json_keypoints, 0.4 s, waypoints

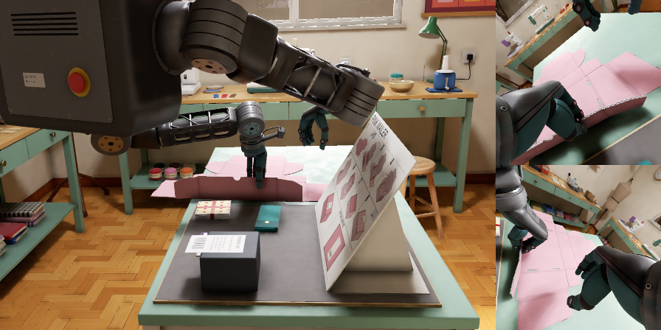R 650 -202 969, 0 0 -100, 37 93 0, 46, tips 15 16 124, 21 77 125, 4 77 125, -13 78 122. L 522 -84 873, -11 -4 -99, -93 -36 12, 0, tips 15 -31 123, 21 -43 123, 4 -45 124, -13 -46 122. Base. Camera -690 -678 1362, 84 44 -31, 45 -89 -3
{"right": {"points": [649.9, -202.5, 1089.2, 638.1, -233.1, 969.1, 662.2, -171.9, 969.2], "thumb": [15.3, 16.5, 124.4], "index": [21.0, 77.1, 125.4], "middle": [3.8, 77.4, 125.3], "ring": [-12.6, 78.3, 122.0]}, "left": {"points": [535.8, -79.8, 992.0, 513.2, -87.7, 874.0, 531.7, -80.5, 871.6], "thumb": [15.4, -30.7, 123.4], "index": [21.4, -43.0, 123.0], "middle": [3.5, -44.6, 124.0], "ring": [-12.6, -46.1, 121.5]}, "base": [0.0, 0.0, 0.000]}

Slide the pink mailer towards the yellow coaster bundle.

{"right": {"points": [649.7, -202.6, 1089.2, 637.9, -233.2, 969.1, 662.1, -171.8, 969.3], "thumb": [15.4, 16.2, 124.4], "index": [21.0, 77.3, 125.5], "middle": [3.5, 77.3, 125.3], "ring": [-12.7, 78.9, 122.0]}, "left": {"points": [531.3, -88.7, 987.6, 509.6, -98.9, 869.6, 527.3, -89.8, 867.3], "thumb": [18.8, -54.6, 115.0], "index": [18.4, -31.8, 116.9], "middle": [5.5, -34.1, 116.8], "ring": [-11.4, -45.3, 121.1]}}
